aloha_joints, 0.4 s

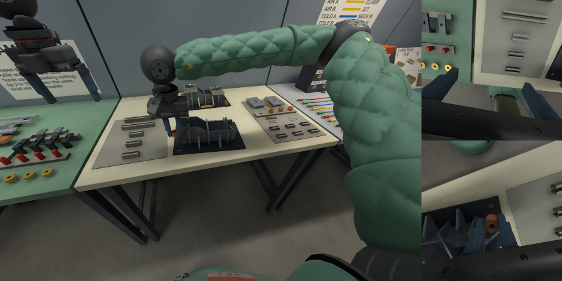R joints 108 26 -92 124 -74 86 -81, 534 53 87, 0 -1 -100, 4 100 -1, 23. L joints 143 62 -121 124 -62 92 53, 572 313 213, 0 0 -100, -4 -100 0, 110. Torso joints 477. Camera 143 -9 389, 73 -12 -67, -16 -99 0
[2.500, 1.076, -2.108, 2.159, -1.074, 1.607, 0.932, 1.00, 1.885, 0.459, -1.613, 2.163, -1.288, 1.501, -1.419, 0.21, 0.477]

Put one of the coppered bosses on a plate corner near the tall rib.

[2.502, 1.078, -2.107, 2.160, -1.074, 1.608, 0.931, 1.00, 1.827, 0.456, -1.659, 2.185, -1.376, 1.461, -1.396, 0.00, 0.477]
